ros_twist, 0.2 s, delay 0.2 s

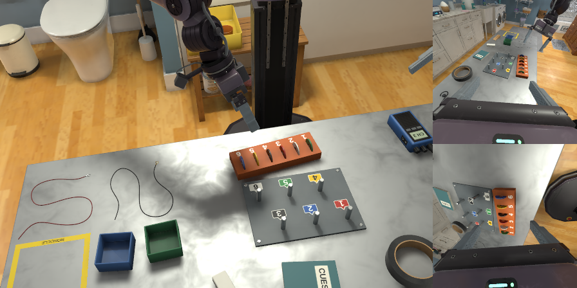R 526 -174 134, 24 36 -90, -92 -20 -33, 110. L 568 213 212, 29 -83 -47, -94 -33 0, 110. Camera 1198 -235 787, -67 -1 -74, 7 100 -7

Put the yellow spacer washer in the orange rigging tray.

right_twist: {linear: {x: 0.002, y: 0.001, z: 0.000}, angular: {x: 0.03, y: -0.01, z: -0.02}}
right_gripper: {position: 0.110}
left_twist: {linear: {x: 0.003, y: -0.001, z: -0.001}, angular: {x: 0.00, y: 0.00, z: 0.00}}
left_gripper: {position: 0.110}
